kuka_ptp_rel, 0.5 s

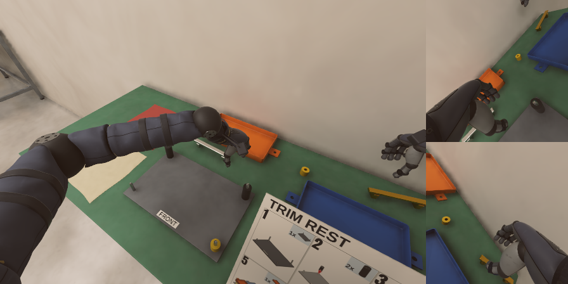R joints 113 88 -118 105 70 -52 32, 505 -485 180, 0 0 -100, 99 -14 0, 48, tips 15 15 125, 21 79 125, 4 78 126, -12 79 122, -28 81 110. L joints 74 21 -83 95 58 -59 31, 547 -47 129, -1 0 -100, -70 72 1, 49, tips 15 -15 125, 21 -79 125, 4 -79 125, -12 -79 122, -27 -80 110. Torso joints 752. Base. Head 3 45. Camera 131 4 616, 71 4 -71, 5 -100 0

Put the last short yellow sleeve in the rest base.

R: PTP_REL {A1 -0.08, A2 0.00, A3 -0.08, A4 0.07, A5 -0.16, A6 0.13, A7 0.16}
L: PTP_REL {A1 3.01, A2 -9.79, A3 1.38, A4 -21.97, A5 5.17, A6 2.22, A7 -7.87}
L: GRIP(49.1)
SET_torso({t1 1.2})
